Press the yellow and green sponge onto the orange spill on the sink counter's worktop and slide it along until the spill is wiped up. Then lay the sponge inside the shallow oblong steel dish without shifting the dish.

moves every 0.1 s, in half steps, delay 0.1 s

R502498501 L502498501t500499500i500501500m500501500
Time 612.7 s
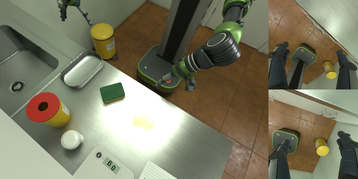C563 R428630419496600497403496522126t500425646i512574647m488574647e488555466 L549630322500600500400500502126t500575645i512426647m488426647e608564398

L498494501498504501500t500491500i500509500m500509500
L489488501495510503500t500488500i500512500m500512500
L477478502492520506500t500489500i500511500m500511500
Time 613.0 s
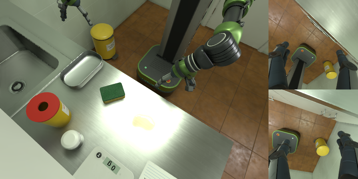C563 R428630419496600497403497522126t500425646i512574647m488574647e488555466 L548630322500600500400500502126t500573646i512428647m488428647e608564398

L465470501489528509500t500489500i500511500m500511500
L454464500487536511500t500496501i500503501m500503501
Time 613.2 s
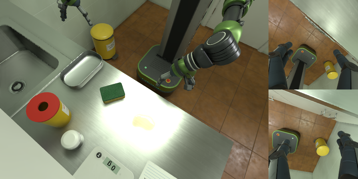C563 R428630419496600497403497522126t500425646i512574647m488574647e488555466 L547629322499600498400499507110t500564646i512437647m488437647e607564398

L451462499484540512500t500482501i500513501m500513501
L449462498484540512500t500497500i500504500m500504500
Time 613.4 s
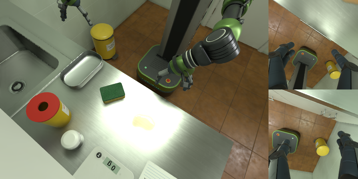C563 R428630419496600497403497522126t500425646i512574647m488574647e488555466 L543626322495600494401496517101t500559646i512442647m488442647e606564397

L449464498484540512500t500499499i500502499m500502499
L446468500484540512500t500497499i500502499m500502499
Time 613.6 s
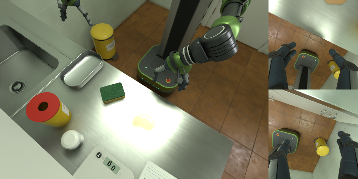C563 R428630419496600497403497522126t500425646i512574647m488574647e488555466 L538623321491599490405494529087t500551647i512447648m488447648e605563396

L446472500484540512500t500481499i500513500m500513500
L444474499484540512500t500494500i500505500m500505500
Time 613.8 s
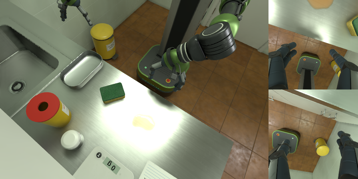C563 R428630419496600497403497522126t500425646i512574647m488574647e488555466 L533620321486598487409492541091t500554646i512446647m488446647e603563395

L445474497484540512500t500506500i500497500m500497500
L444478499484540512500
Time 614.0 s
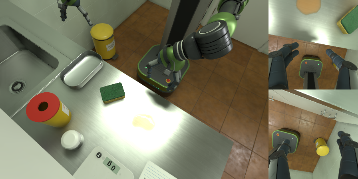C563 R428630419496600497403497522126t500425646i512574647m488574647e488555466 L528618321481597484415491551071t500542646i512454647m488454647e602561393

L442480499484540512500t500509499
L442484499484540512500
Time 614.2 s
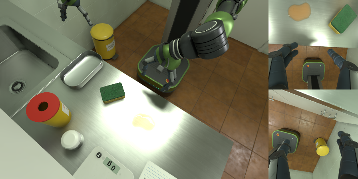C563 R428630419496600497403497522126t500425646i512574647m488574647e488555466 L523616321475595482422491562086t500551646i512449647m488449647e599560392

L441484496484542512500
L440486498484542512500
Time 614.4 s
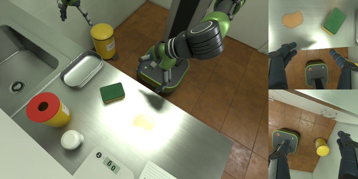C563 R428630419496600497403497522126t500425646i512574647m488574647e488555466 L518614320470593481430492571091t500555646i512447647m488447647e597558389

L440488498484540512500
L440492498484540512500
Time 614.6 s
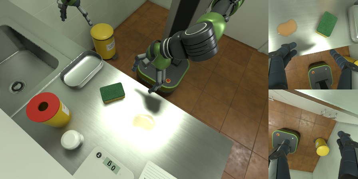C563 R428630419496600497403497522126t500425646i512574647m488574647e488555466 L512613320464591481440493580091t500555645i512447647m488447647e594556387

L439494496484540512500
L445494495487536511500
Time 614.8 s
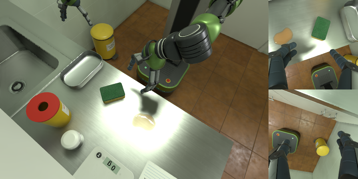C563 R428630419496600497403497522126t500425646i512574647m488574647e488555466 L507613320459589481450495587091t500555645i512447647m488447647e591553384

L457494497489528509500
L473496499492518506500
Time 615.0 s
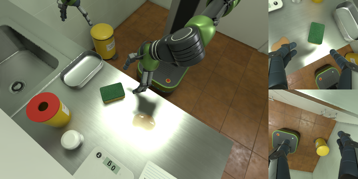C563 R428630419496600497403497522126t500425646i512574647m488574647e488555466 L501612319453587482461498592091t500555645i512447647m488447647e587549380

hold
hold
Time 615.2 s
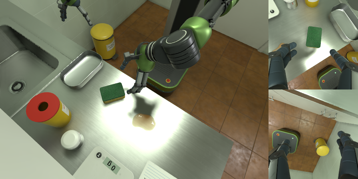C563 R428630419496600497403497522126t500425646i512574647m488574647e488555466 L498612319450585483467499594091t500555645i512447647m488447647e585546378

hold
L503498503
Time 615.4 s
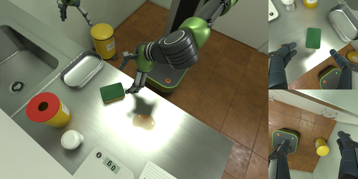C563 R428630419496600497403497522126t500425646i512574647m488574647e488555466 L497612319450585483468500595091t500555645i512447647m488447647e584546378

hold
L503498503
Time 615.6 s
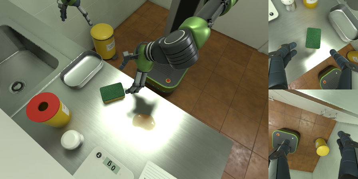C563 R428630419496600497403497522126t500425646i512574647m488574647e488555466 L497612319450585483468500595091t500555645i512447647m488447647e584546378

L505496504
hold
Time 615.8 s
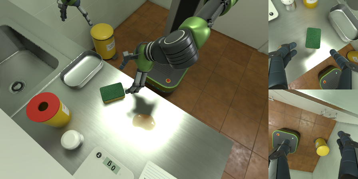C563 R428630419496600497403497522126t500425646i512574647m488574647e488555466 L497612319450585483468500595091t500555645i512447647m488447647e584546378

hold
hold
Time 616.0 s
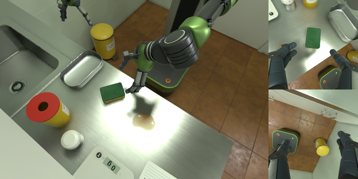C563 R428630419496600497403497522126t500425646i512574647m488574647e488555466 L498612319450585483468500595091t500555645i512447647m488447647e584546378

hold
hold
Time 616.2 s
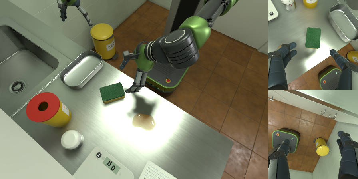C563 R428630419496600497403497522126t500425646i512574647m488574647e488555466 L498612319450585483468500595091t500555645i512447647m488447647e584546378

R504502501
R504508501e497506497 Le499506498
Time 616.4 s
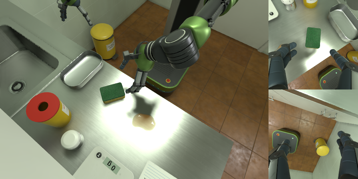C563 R428630419496600497403497522126t500425646i512574647m488574647e488555466 L498612319450585483468500595091t500555645i512447647m488447647e584546378

R503516503e497516497 L503496503e500518500
R501522502e497526497 Le502530501
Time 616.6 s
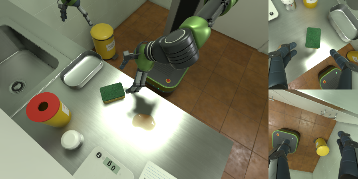C563 R428630419496600497403497522126t500425646i512574647m488574647e488555466 L498612319450585483468500595091t500555645i512447647m488447647e584546378

R502528501e497530497 Le502534501
R502534501e497536497 Le500538500
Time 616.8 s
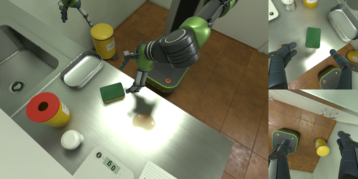C563 R428633419496600497403497522126t500425646i512574647m488574647e488557467 L498612319450585483468500595091t500555645i512447647m488447647e585549379

R502540501e497540497 Le500544500
R502546501e497546497 Le501548498
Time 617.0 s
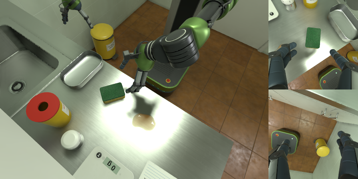C563 R428636419496600497403497522126t500425646i512574647m488574647e488560466 L498612320450585483468500595091t500555645i512447647m488447647e585553379

R502548501e497548497 L502496501e499550498
R504550501e497550497 Le499550498
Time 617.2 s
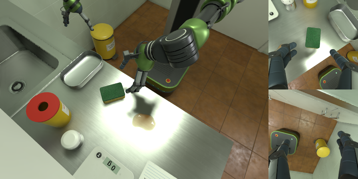C563 R428640419496600497403497522126t500425646i512574647m488574647e488564466 L498612320450585483468500595091t500555645i512447647m488447647e586557380

R504550501e497550497 Le497548495
R504550501e497550497 Le497548495
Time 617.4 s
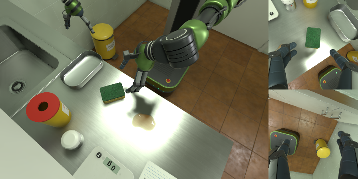C563 R428644419496600497403497522126t500425646i512574647m488574647e488569466 L498612319450585483468500595091t500555645i512447647m488447647e586562380

R502548501e497548497 L504498501e495546495
R502546501e497546497 Le496542493
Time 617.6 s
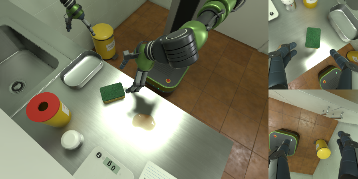C563 R428649419496600497403497522126t500425646i512574647m488574647e488574466 L498611319450585483468500595091t500555645i512447647m488447647e586567380

R502540501e497540497 Le496536493
R502534501e497534497 L502498501e496530493
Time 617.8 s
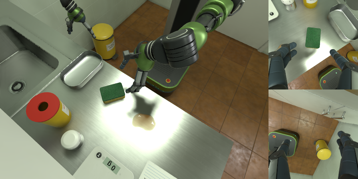C563 R428653419496600497403497522126t500425646i512574647m488574647e488578466 L498612319450585483468500595091t500555645i512447647m488447647e586571380

R502528501e497528497 Le495524495
R503522503e497520497 L501500502
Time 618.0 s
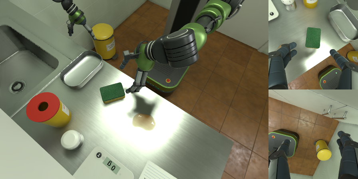C563 R428656419496600497403497522126t500425646i512574647m488574647e488581466 L498611319450585483468500595091t500555645i512447647m488447647e585574379

R503514503e497512497
Re497504497
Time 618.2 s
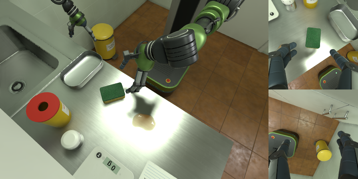C563 R428659419496600497403497522126t500425646i512574647m488574647e488584466 L498612319450585483468500595091t500555645i512447647m488447647e585576379

R502502501 L504500501
hold
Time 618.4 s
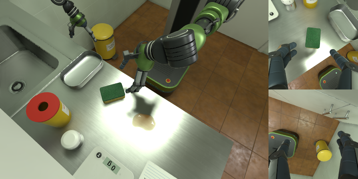C563 R428659419496600497403497522126t500425646i512574647m488574647e488585467 L498612319450585483468500595091t500555645i512447647m488447647e585577379

hold
hold
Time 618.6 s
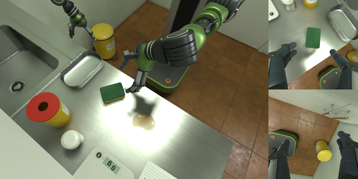C563 R428660419496600497403497522126t500425646i512574647m488574647e488585466 L498612319450585483468500595091t500555645i512447647m488447647e585577379

L496508499t500497500i500503499m500503499
L490518497t500492501i500505500m500505500
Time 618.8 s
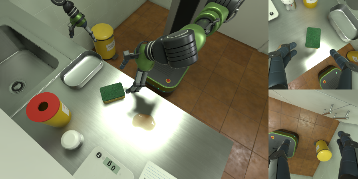C563 R428660419496600497403497522126t500425646i512574647m488574647e488585466 L498612319450585483468500595091t500555645i512447647m488447647e585577379

L477538492500502500500t500497500i500502500m500502500
L468554487t500490500i500507500m500507500
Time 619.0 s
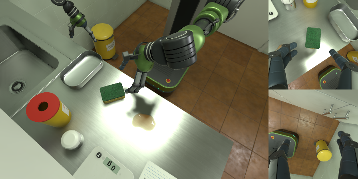C563 R428660419496600497403497522126t500425646i512574647m488574647e488585466 L497612319450585483468500595089t500554645i512448647m488448647e585576379

L462564486t500502500i500499500m500499500
L464564488i500499500m500499500
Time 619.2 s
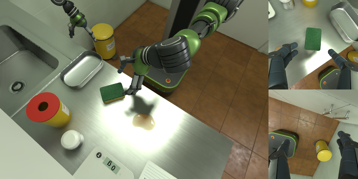C563 R428660419496600497403497522126t500425646i512574647m488574647e488585466 L494617318450585484469500595082t500549646i512450647m488450647e583574377

L470554490
L477542494
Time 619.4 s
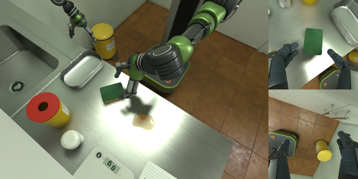C563 R428660419496600497403497522126t500425646i512574647m488574647e488585466 L491623317450585484469500595082t500549646i512451647m488451647e580571375

L483532495
L488524497
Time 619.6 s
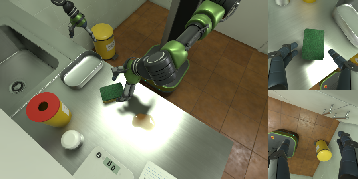C563 R428660419496600497403497522126t500425646i512574647m488574647e488585466 L488627316450585484469500595085t500552646i512450647m488450647e578567374

L494514498
hold
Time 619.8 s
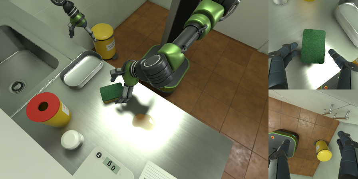C563 R428660419496600497403497522126t500425646i512574647m488574647e488585466 L487630315450585484469500595085t500552646i512450647m488450647e576565372

hold
hold
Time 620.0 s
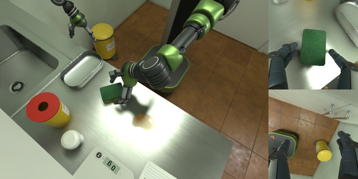C563 R428660419496600497403497522126t500425646i512574647m488574647e488585466 L486631315450585484469500595085t500552646i512450647m488450647e575563371

L503498503
hold
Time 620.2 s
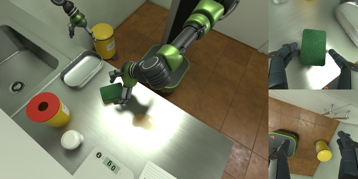C563 R428660419496600497403497522126t500425646i512574647m488574647e488585466 L486631315450585484469500595085t500552646i512450647m488450647e575563371

Lt500492500i500508500m500508500
Lt500489500i500512500m500512500
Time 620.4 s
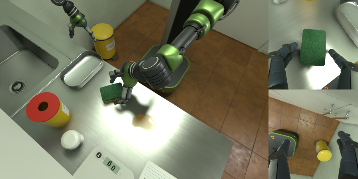C563 R428660419496600497403497522126t500425646i512574647m488574647e488585466 L486631315450585484469500595085t500552646i512450647m488450647e575563371

Lt500489500
Lt500489500i500512500m500512500
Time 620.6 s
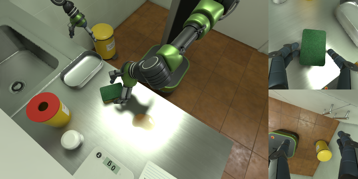C563 R428660419496600497403497522126t500425646i512574647m488574647e488585466 L486631315450585484469500595074t500546646i512455647m488455647e575563371

Lt500498500i500502500m500502500
Lt500492498i500506499m500507499
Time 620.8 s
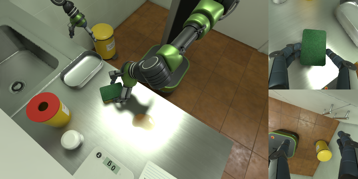C563 R428660419496600497403497522126t500425646i512574647m488574647e488585466 L486631315450585484469500595062t500540646i512461647m488461647e575563371

Lt500485497i500511498m500512498
Lt500481496i500514498m500515498
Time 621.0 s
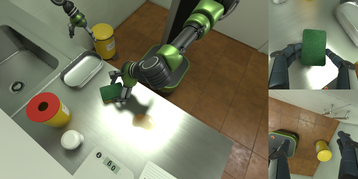C563 R428660419496600497403497522126t500425646i512574647m488574647e488585466 L486631315450585484469500595060t500539646i512463647m488462647e575563371

L504490501500496500500t500483497i500514498m500514498
L503478503500492500500i500511498m500512498
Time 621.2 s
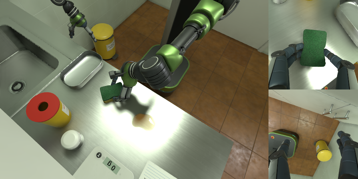C563 R428660419496600497403497522126t500425646i512574647m488574647e488585466 L486631315450585484469500595046t500531644i512468646m488468646e575563371

L509462498500482500500t500493499i500508499m500509499
L517448492499470502500t500496500i500505500m500507499
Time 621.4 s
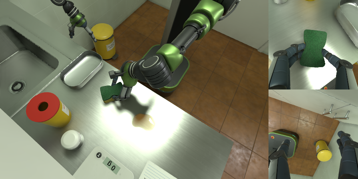C563 R428660419496600497403497522126t500425646i512574647m488574647e488585466 L486630315450585483467500594038t500527644i512472646m488471646e576565372

L534448476499462502500t500498500i500503500m500505499
L551462458499456502500t500498501i500502500m500503500
